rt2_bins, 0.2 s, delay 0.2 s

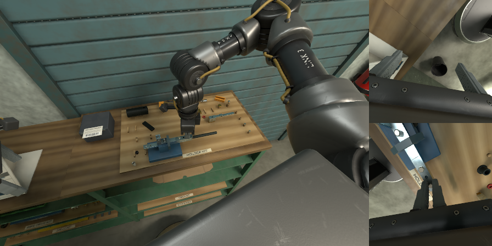R 434 -207 97, 0 -1 -100, 89 -45 0, 9. L 469 303 191, 0 0 -100, -97 -23 0, 110. Base. Head -27 50. Camera 119 -35 594, 57 -29 -77, -45 -89 0

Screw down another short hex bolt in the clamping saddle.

0 128 128 129 128 128 160 200 128 128 128 128 128 128 0 128 128 128 128 128
